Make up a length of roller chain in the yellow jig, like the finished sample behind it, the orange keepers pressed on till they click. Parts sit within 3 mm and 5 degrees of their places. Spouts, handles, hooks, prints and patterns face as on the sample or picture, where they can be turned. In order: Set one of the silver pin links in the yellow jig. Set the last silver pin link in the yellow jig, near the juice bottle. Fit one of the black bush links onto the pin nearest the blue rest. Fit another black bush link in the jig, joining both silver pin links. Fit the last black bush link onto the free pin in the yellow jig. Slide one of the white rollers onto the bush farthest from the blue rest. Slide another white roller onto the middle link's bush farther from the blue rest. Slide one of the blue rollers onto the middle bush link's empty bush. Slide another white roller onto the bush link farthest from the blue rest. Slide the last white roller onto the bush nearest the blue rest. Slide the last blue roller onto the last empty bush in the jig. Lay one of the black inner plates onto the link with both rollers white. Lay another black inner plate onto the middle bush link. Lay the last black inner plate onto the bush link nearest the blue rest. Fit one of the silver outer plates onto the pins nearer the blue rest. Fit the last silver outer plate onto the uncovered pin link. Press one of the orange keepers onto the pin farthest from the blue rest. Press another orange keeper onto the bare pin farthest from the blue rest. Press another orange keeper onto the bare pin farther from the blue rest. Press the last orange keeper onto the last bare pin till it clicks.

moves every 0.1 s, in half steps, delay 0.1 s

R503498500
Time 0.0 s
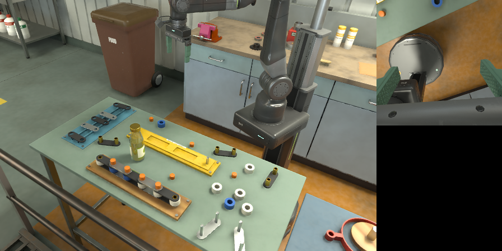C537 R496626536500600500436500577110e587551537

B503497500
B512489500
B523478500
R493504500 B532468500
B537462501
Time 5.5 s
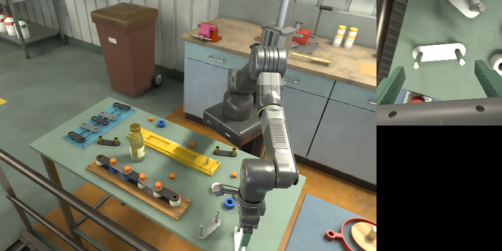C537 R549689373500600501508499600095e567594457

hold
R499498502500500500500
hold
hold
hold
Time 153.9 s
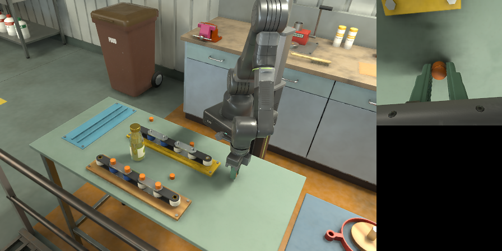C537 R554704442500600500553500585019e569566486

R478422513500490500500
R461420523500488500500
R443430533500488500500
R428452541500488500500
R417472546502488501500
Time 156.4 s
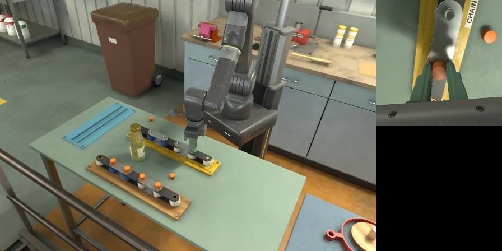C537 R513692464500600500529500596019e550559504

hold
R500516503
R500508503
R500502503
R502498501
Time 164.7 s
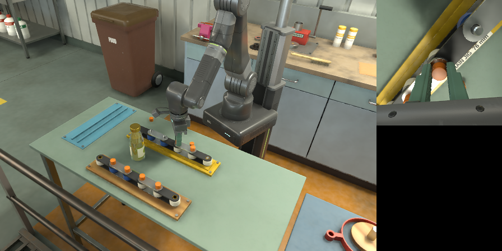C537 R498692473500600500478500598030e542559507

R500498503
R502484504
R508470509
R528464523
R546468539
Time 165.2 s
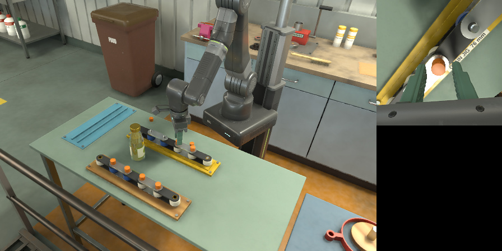C537 R499688474500600500478500598035e544558510

R556492549
R556524549
R541552535
R523566519
R510560510
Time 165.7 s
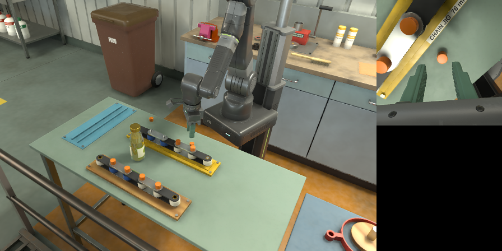C537 R512692485500600500478500598035e549556513

R504542505
R500522503
hold
hold
R502498501
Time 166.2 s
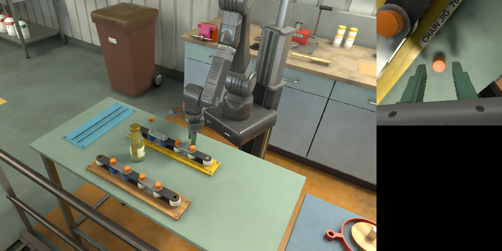C537 R513701486500600500478500598035e546558508

R502500501
R502510501
R502522501
R500526500
R500522500
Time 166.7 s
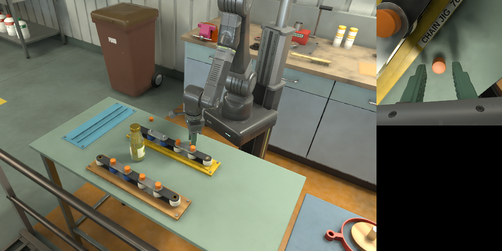C537 R513704486500600500478500598035e543560504

R502512501
hold
hold
hold
R499498502500500500466
hold
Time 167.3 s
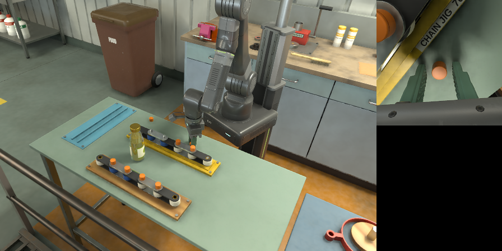C537 R513706486500600500478500598035e542561502

hold
R502500501
hold
hold
R502492501
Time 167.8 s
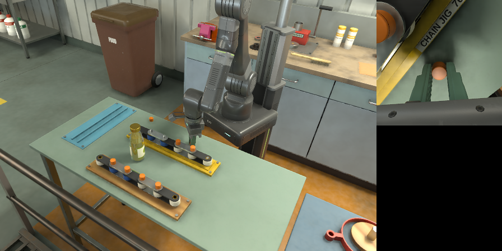C537 R513706486500600500478500598019e542561502

R500476500
R499452502
R499430502
R486422499
R461424496
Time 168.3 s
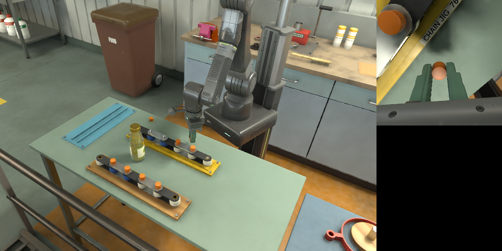C537 R513696486500600500478500598019e548556512

R438442494
R420468491
R411490489
R413502490
R428510494
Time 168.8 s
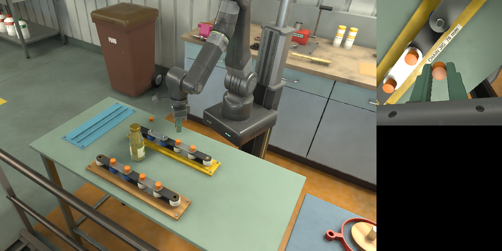C537 R495684484500600500478500598019e545555518

R451518496
R475516497
R493508500
hold
hold
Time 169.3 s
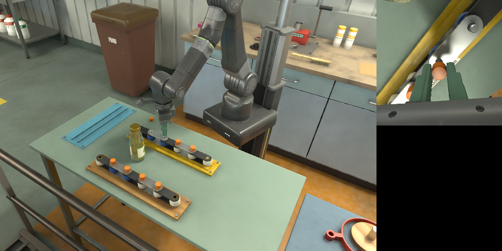C537 R483687482500600500478500598019e537559513

hold
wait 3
R503502500
R503506500
R502512501
R502516501
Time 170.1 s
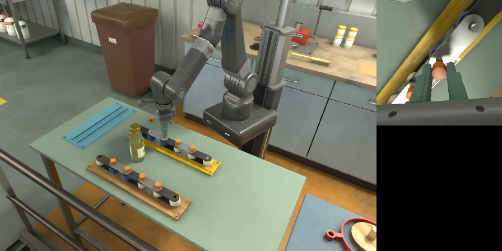C537 R484688482500600500478500598019e536559512

R502520501
R502524501
R502524501
R502524501
R502524501
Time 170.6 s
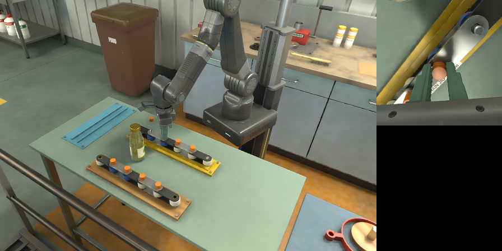C537 R484692482500600500478500598019e534561510

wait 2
R502516501
R502506501
R502500501
R502496501
hold
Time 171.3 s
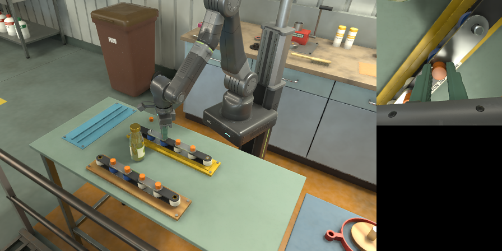C537 R484692482500600500478500598019e534561510

hold
R502496501500498500516
hold
hold
hold
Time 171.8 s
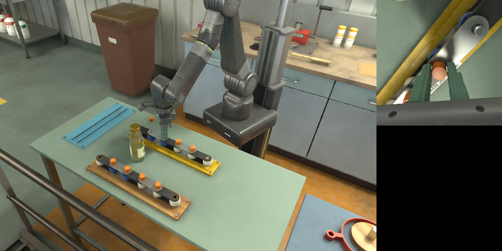C537 R484692482500600500477500597035e534561510

hold
hold
R502488501
R500470503
R493464522
R479474559
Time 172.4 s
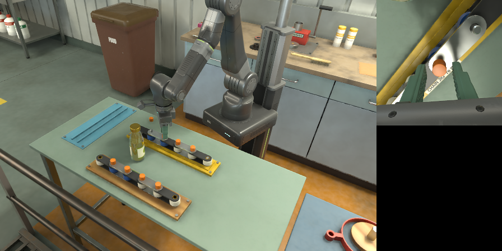C537 R483687483500600500477500597035e537559514

R469486586
R464492596
R463496597
R463500597
R463506597
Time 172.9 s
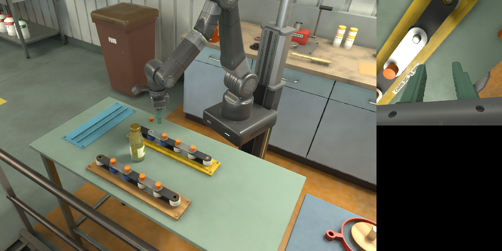C537 R475684504500600500477500597035e534557522

R463516594
R467532585
R473554570
R482562549
R492556524
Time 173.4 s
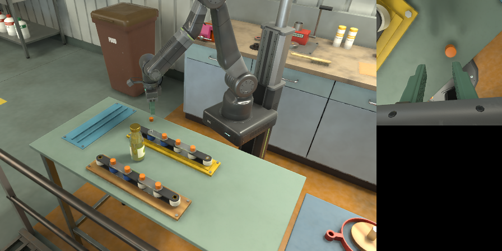C537 R466692528500600500477500597035e523560529

R500536507
R502514501
hold
hold
R501510498
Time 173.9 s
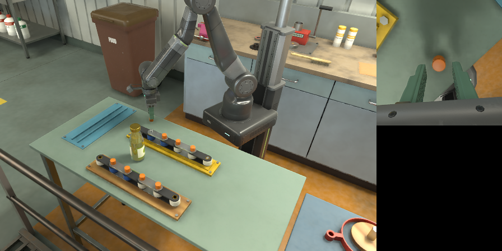C537 R465700531500600500477500597035e515564529

R501524498500502500500
R502526501
R502522501
R503512500
hold
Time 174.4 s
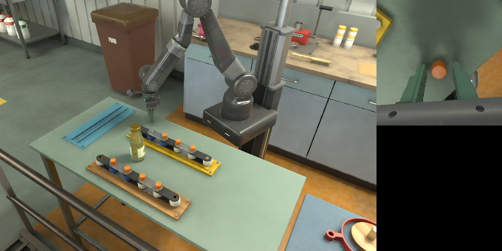C537 R464706531500600500478500598035e511567528

hold
hold
R502498501500500500465
hold
hold
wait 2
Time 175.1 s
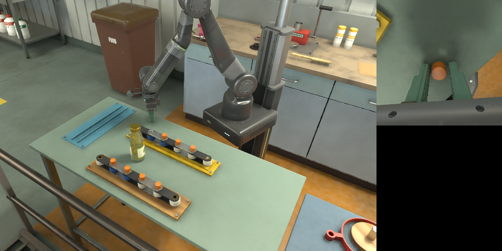C537 R464706531500600500478500598020e511567527

hold
R501488498
R502470497
R503444492499500502500
R504420481
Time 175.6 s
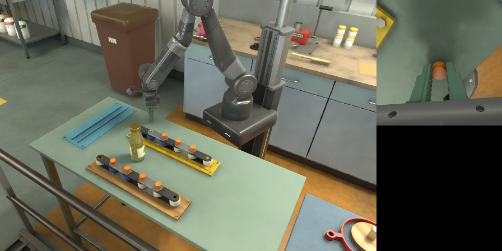C537 R464702530500600500478500598019e513566528

R507412460
R509422437
R512446417
R514472403
R513492398
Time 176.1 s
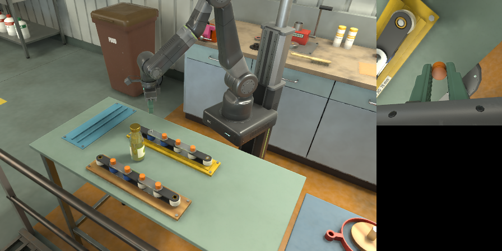C537 R466683514499600500478500598019e529558527

R513506398
R511516414
R508524442
R504520471
R503510490
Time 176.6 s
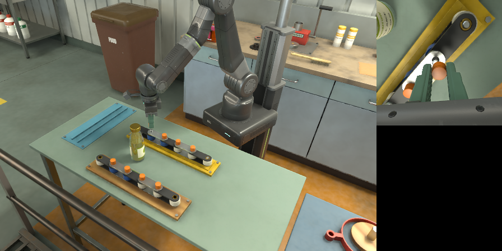C537 R469687492500600500478500598019e529561515

hold
hold
hold
R500502503
R500506503
R500512503
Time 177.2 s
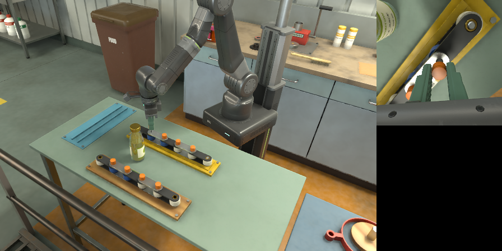C537 R469687492500600500478500598019e528561515

R503516502
R502520501
R502524501
R502524501
R502524501
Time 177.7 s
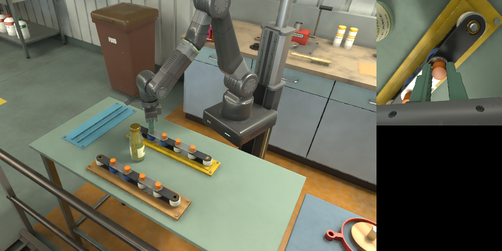C537 R469692492500600500478500598019e526563513

R502524501
hold
hold
R502514501
R502506501
R502500501
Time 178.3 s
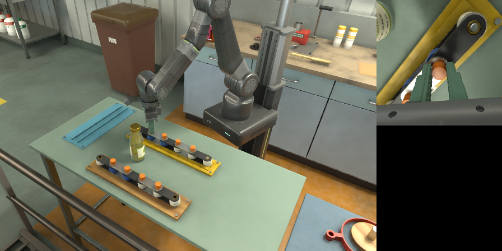C537 R469692492500600500478500598019e525563513

R502496501
hold
hold
R502496501500500500531
hold
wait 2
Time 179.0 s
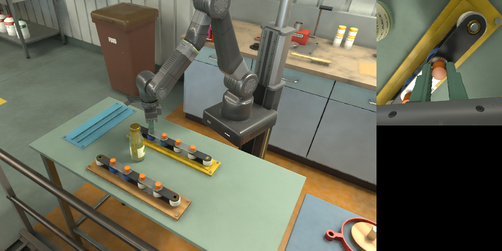C537 R469692492500600500478500598028e526563513

R502496501
hold
R502488501
R502470501
R505446506
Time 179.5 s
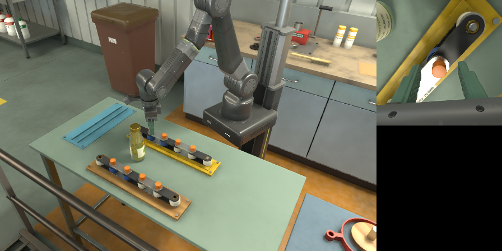C537 R469690492500600500478500598050e526563514

R511424513
R517412525
R526416539
R528432543
R523452537
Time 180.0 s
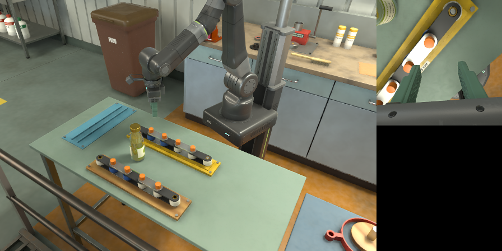C537 R474668499500600500478500598050e543554527

R515472523
R507488510
hold
hold
hold
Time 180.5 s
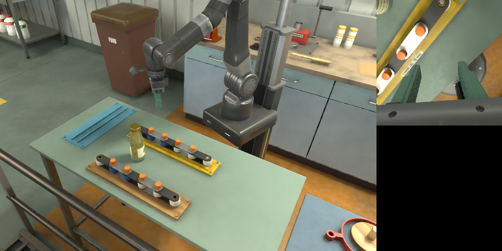C537 R476664503500600500478500598050e547552530

hold
hold
hold
hold
hold
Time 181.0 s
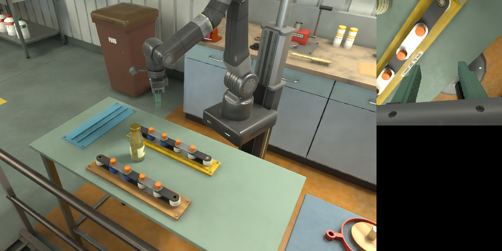C537 R476664502500600500478500598050e546552530

hold
hold
hold
hold
hold
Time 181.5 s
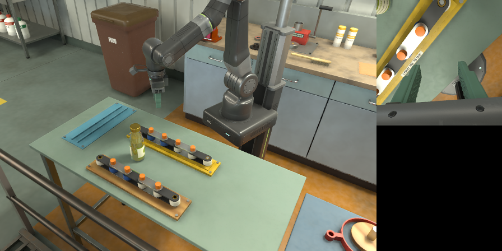C537 R476664502500600500478500598050e546552530

done
